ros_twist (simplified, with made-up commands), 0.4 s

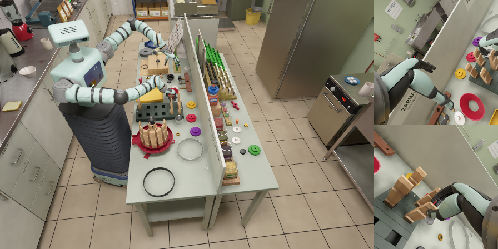R 539 164 175, 0 0 -100, 94 35 0, 17, tips 13 25 105, 18 55 105, 4 54 105. L 493 345 343, 0 0 -100, -100 0 0, 81, tips 13 10 103, 18 -89 104, 3 -90 105. Base. Camera 937 -976 1221, -16 65 -74, 97 24 0

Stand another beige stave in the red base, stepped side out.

right_twist: {linear: {x: 0.000, y: 0.000, z: -0.023}, angular: {x: 0.00, y: 0.00, z: 0.00}}
right_gripper: {position: 0.000}
right_thumb: {thumb_x: 0.000, thumb_y: 0.009, thumb_z: 0.000}
right_index: {index_x: 0.000, index_y: -0.013, index_z: 0.000}
right_middle: {middle_x: 0.000, middle_y: -0.012, middle_z: 0.000}
left_twist: {linear: {x: 0.000, y: 0.000, z: 0.000}, angular: {x: 0.00, y: 0.00, z: 0.00}}
left_gripper: {position: 0.081}
left_thumb: {thumb_x: 0.000, thumb_y: 0.000, thumb_z: 0.000}
left_index: {index_x: 0.000, index_y: 0.000, index_z: 0.000}
left_middle: {middle_x: 0.000, middle_y: 0.000, middle_z: 0.000}
cmd_vel: {linear: {x: 0.000, y: 0.000}, angular: {z: 0.000}}
